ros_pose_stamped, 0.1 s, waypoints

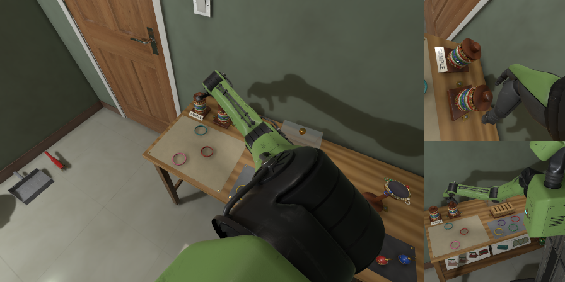R 522 -584 140, -25 -32 -91, 78 -63 0, 55, tips 15 -1 125, 15 94 126, 7 43 74, -10 40 66. Base. Head -46 54. Camera 101 -54 735, 41 -43 -80, -72 -69 0
pose: {position: {x: 0.5224, y: -0.5842, z: 0.1404}, orientation: {x: 0.883, y: 0.421, z: -0.186, w: 0.090}}
gripper: {position: 0.0547}
thumb: {thumb_x: 0.0152, thumb_y: -0.0009, thumb_z: 0.1247}
index: {index_x: 0.0154, index_y: 0.0942, index_z: 0.1255}
middle: {middle_x: 0.0067, middle_y: 0.0434, middle_z: 0.0737}
ring: {ring_x: -0.0101, ring_y: 0.0405, ring_z: 0.0661}
base: {forward: 0.0000, left: 0.0000, turn_left: 0.000}
head: {pan: -0.809, tilt: 0.934}

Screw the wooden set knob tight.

pose: {position: {x: 0.5237, y: -0.5858, z: 0.1098}, orientation: {x: 0.866, y: 0.451, z: -0.191, w: 0.099}}
gripper: {position: 0.0538}
thumb: {thumb_x: 0.0145, thumb_y: -0.0008, thumb_z: 0.1246}
middle: {middle_x: 0.0067, middle_y: 0.0434, middle_z: 0.0739}
ring: {ring_x: -0.0101, ring_y: 0.0405, ring_z: 0.0662}
base: {forward: -0.0001, left: 0.0000, turn_left: 0.001}
head: {pan: -0.793, tilt: 0.936}
